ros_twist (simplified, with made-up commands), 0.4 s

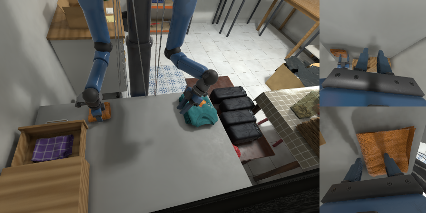R 298 -251 36, -10 -2 -99, -98 -19 11, 58. L 384 218 209, 27 -51 -82, 95 27 15, 27. Base. Camera 854 -11 900, -58 13 -81, 9 99 10

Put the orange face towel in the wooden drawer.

right_twist: {linear: {x: 0.000, y: 0.000, z: -0.045}, angular: {x: 0.00, y: 0.00, z: 0.00}}
right_gripper: {position: 0.058}
left_twist: {linear: {x: 0.000, y: 0.000, z: 0.000}, angular: {x: 0.00, y: 0.00, z: 0.00}}
left_gripper: {position: 0.027}
cmd_vel: {linear: {x: 0.000, y: 0.000}, angular: {z: 0.000}}
